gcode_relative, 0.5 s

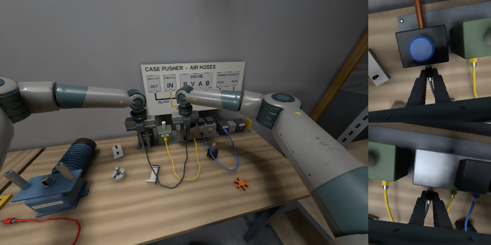R 666 5 906, 0 0 -100, 23 -97 0, 15. L 617 210 904, 0 0 -100, 23 -97 0, 15. Base. Camera 146 3 1362, 83 1 -55, 2 -100 0

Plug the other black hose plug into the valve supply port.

T1 G91 G1 X11.2 Y3.2 Z-0.5 A0.0 B0.0 C0.5 S0.3
T2 G91 G1 X11.8 Y2.2 Z-0.6 A-0.1 B0.0 C0.5 S0.3
